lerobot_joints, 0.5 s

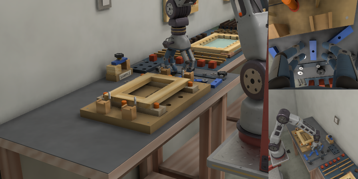R joints 27 20 113 0 47 -19, 738 -220 18, -1 0 -100, 99 -14 -1, 49, tips 19 -32 146, 18 32 147, -18 32 146, -18 -33 147. Torso joints 324. Base. Camera -60 1215 531, 55 -77 -34, -82 -57 -5
{"j1.pos": 27.2, "j2.pos": 20.2, "j3.pos": 113.4, "j4.pos": 0.1, "j5.pos": 46.8, "j6.pos": -19.2, "grip.pos": 39, "thumb_x.pos": 18.7, "thumb_y.pos": -32.4, "thumb_z.pos": 146.3, "index_x.pos": 18.4, "index_y.pos": 32.4, "index_z.pos": 146.6, "middle_x.pos": -18.4, "middle_y.pos": 32.4, "middle_z.pos": 146.4, "ring_x.pos": -18.4, "ring_y.pos": -32.7, "ring_z.pos": 146.6, "t1.pos": 323.9, "forward.pos": 0.0, "left.pos": 0.0, "turn_left.pos": 0.0}

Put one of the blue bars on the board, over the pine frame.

{"j1.pos": 27.0, "j2.pos": 21.3, "j3.pos": 114.9, "j4.pos": 0.0, "j5.pos": 43.5, "j6.pos": -19.0, "grip.pos": 31, "thumb_x.pos": 18.7, "thumb_y.pos": -28.4, "thumb_z.pos": 146.3, "index_x.pos": 18.4, "index_y.pos": 27.2, "index_z.pos": 146.6, "middle_x.pos": -18.4, "middle_y.pos": 27.4, "middle_z.pos": 146.4, "ring_x.pos": -18.4, "ring_y.pos": -27.6, "ring_z.pos": 146.6, "t1.pos": 323.9, "forward.pos": 0.1, "left.pos": 0.0, "turn_left.pos": 0.0}
